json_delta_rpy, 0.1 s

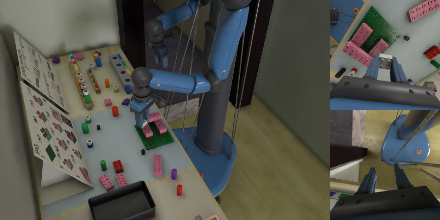R 75 -216 88, -19 -1 -98, -9 100 0, 46. L 417 99 106, 2 -1 -100, 95 30 1, 30. Base. Camera 958 942 1056, -46 -59 -67, -79 61 0

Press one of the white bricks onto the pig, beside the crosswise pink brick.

{"left": {"position": {"x": -9.4, "y": 2.2, "z": 1.1}, "rotation": {"roll": -0.2, "pitch": -0.1, "yaw": -4.0}, "grip": 0.00}}
